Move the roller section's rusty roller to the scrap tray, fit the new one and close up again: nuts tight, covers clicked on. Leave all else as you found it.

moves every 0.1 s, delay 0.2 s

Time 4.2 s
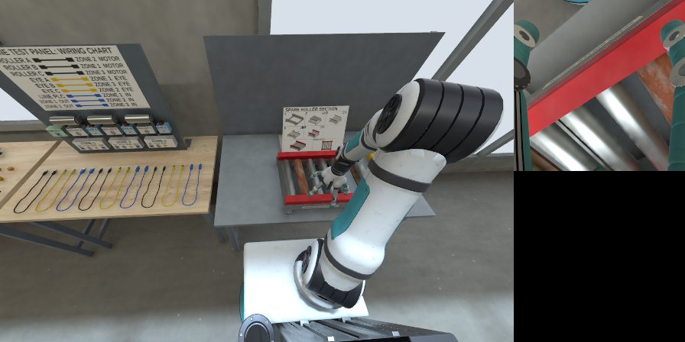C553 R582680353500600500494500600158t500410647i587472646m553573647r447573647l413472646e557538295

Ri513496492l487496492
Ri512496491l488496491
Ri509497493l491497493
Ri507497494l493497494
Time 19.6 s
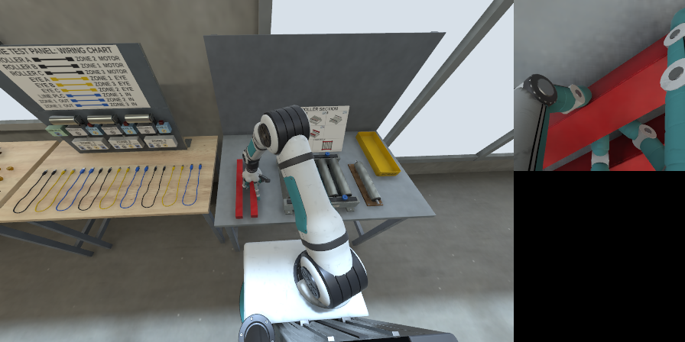C553 R491713380500600500400500494035t500474645i595469643m514521646r486521645l411471645e514567326

R501499499t500522488i504499498m491482490r509483491
Rt500508496i501500499m497493497r502493497
Rt500499500i499500500m501500500r499500500
hold
Ri497501502m500501500r499500500
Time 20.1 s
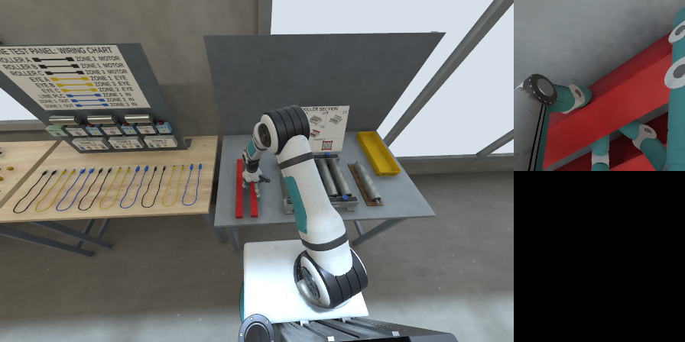C553 R491713380500600500400500494036t500473646i596468642m515521646r486521646l411471645e514567326

R501497499t500500499i499501501m500501500r499500500
R501486499t500497500i501500500m503503500r497503500l495499498
R502472499t500493500i508498495m506506500r494506500l489497494
R505456501t500493500i513496490r494507500l485495491
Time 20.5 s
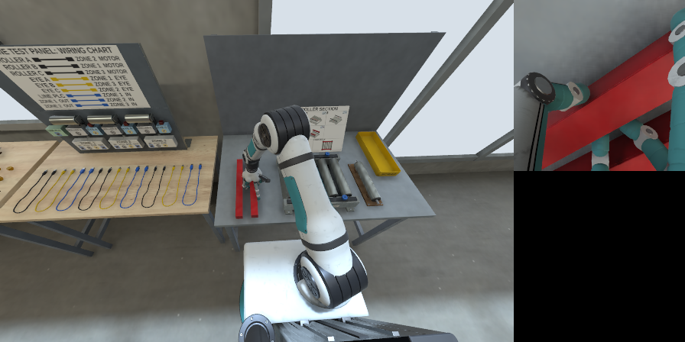C553 R491713380500600500400500494039t500471646i594469643m515523646r485523646l411471645e514567326

R510448503500504500500t500496501i510497493r496504501l487496491
R521452507500521500500l488496491
R531463511500540500500i509497492l491497493
R538478515499551500500l494498495
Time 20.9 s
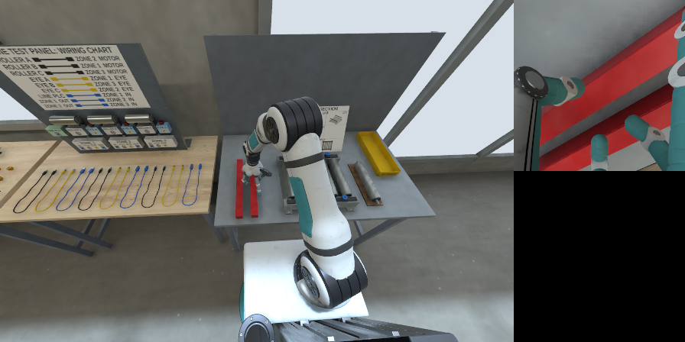C553 R494694381500600500400500500055t500464646i604466637m521528646r479529646l395466636e521555317

R543490516499555500500i506498495l497499497
R545497517500555500500
R546499517500555500500l498499498
R546500516500556500500
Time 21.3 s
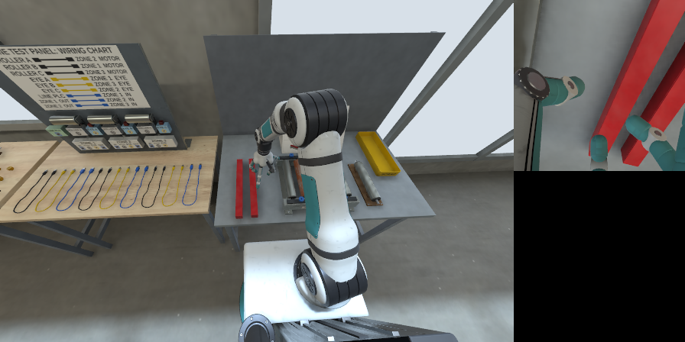C553 R510687388500600500427500568056t500464647i613463629m521529646r479529647l389464631e529553318

R546500517500556500500
R546499517500555499500
R546499517500555499500
R545499516500555500500
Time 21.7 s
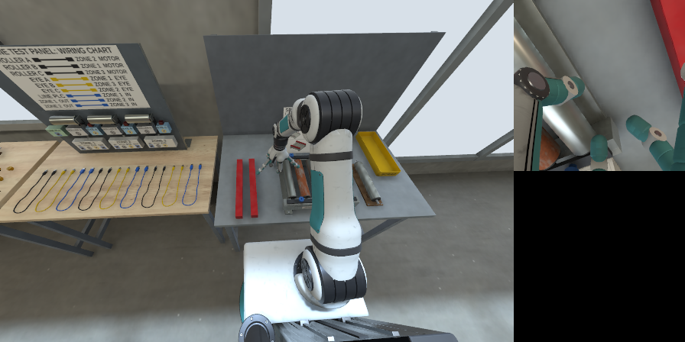C553 R529687396499600500500500600056t500464647i611464631m521529646r479529647l387463629e538555322

R545499516500556500500
R545499517500556500500
R546499517500555499500
R546499517501555499500
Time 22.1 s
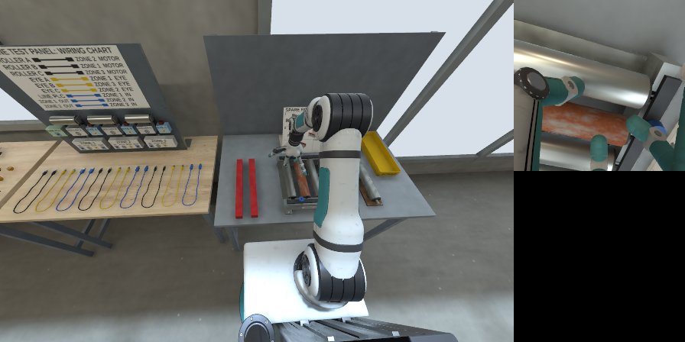C553 R548687403500600499573501568056t500464647i611464631m521529646r479529647l387463629e546560326

R545499517501555500500
R545499517500556500500
R545499516500556500500
R545499517500555499500
